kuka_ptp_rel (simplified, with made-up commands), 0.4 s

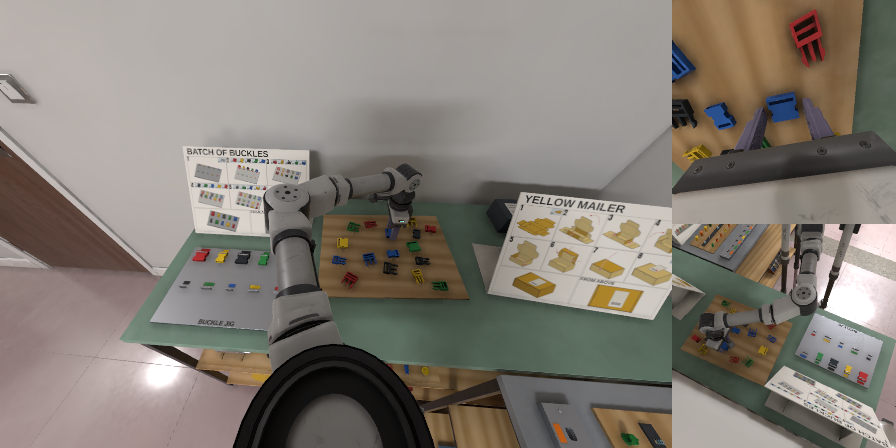R joints -20 90 99 84 89 81 -152, 778 -211 28, 0 1 -100, 100 -4 0, 50. Torso joints 632. Base. Camera 250 -2 624, 69 -1 -73, -2 -100 0

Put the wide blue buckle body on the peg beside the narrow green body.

PTP_REL {A1 -0.04, A2 -0.20, A3 0.23, A4 -0.01, A5 0.18, A6 -0.23, A7 0.02}
GRIP(10.5)
